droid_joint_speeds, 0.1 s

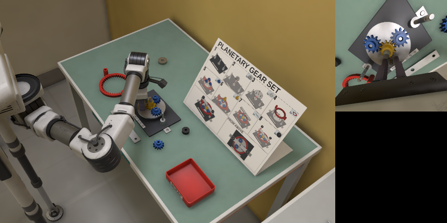R joints 69 99 -79 123 -76 94 77, 631 -44 907, 0 0 -100, -37 -93 0, 20. Torso joints 552. Base. Camera 311 -909 1932, 29 59 -76, 90 -44 0

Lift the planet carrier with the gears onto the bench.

[0.00, 0.00, 0.00, 0.00, 0.00, 0.00, 0.00, 0.98, 0.000, 0.000, 0.000, 0.00]
